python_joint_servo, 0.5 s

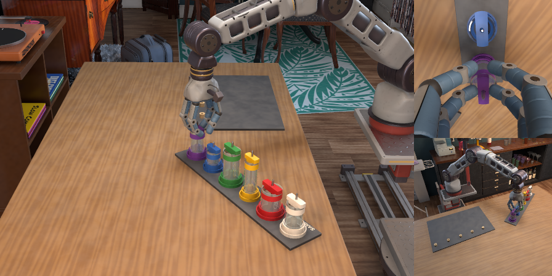R joints -25 48 59 0 74 -9, 949 305 104, 1 0 -100, 83 56 1, 11, tips 18 -13 147, 18 14 146, -18 15 146, -18 -15 146. Torso joints 344. Base. Camera 943 1577 772, -1 -88 -48, -100 0 1
arm.servo_j([-0.441, 0.830, 1.022, 0.001, 1.284, -0.155])
arm.gripper.move(0.011)
arm.move_thumb(0.018, -0.013, 0.147)
arm.move_index(0.018, 0.014, 0.146)
arm.move_middle(-0.018, 0.015, 0.146)
arm.move_ring(-0.018, -0.015, 0.146)
torso.move(0.344)
base.move(0.000, 0.000, 0.000)

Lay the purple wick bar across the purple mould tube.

arm.servo_j([-0.441, 0.808, 1.002, 0.002, 1.325, -0.155])
arm.gripper.move(0.032)
arm.move_thumb(0.018, -0.026, 0.147)
arm.move_index(0.018, 0.025, 0.146)
arm.move_middle(-0.018, 0.027, 0.146)
arm.move_ring(-0.018, -0.027, 0.146)
